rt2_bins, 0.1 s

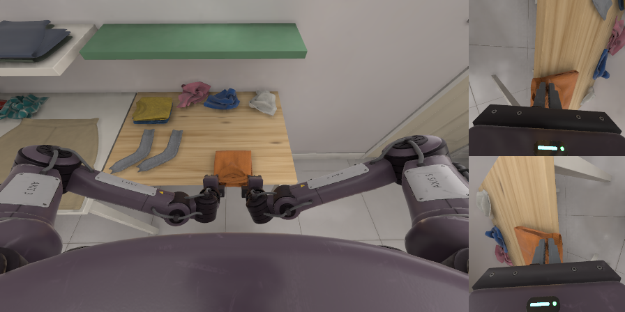R 399 -66 33, 69 4 -72, -72 4 -69, 6. L 401 75 33, 69 -4 -72, 72 3 69, 6. Base. Head 0 58. Camera 124 0 679, 53 0 -85, 0 -100 0

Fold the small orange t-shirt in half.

0 127 128 128 128 127 128 238 127 128 128 128 127 128 238 128 128 128 128 128
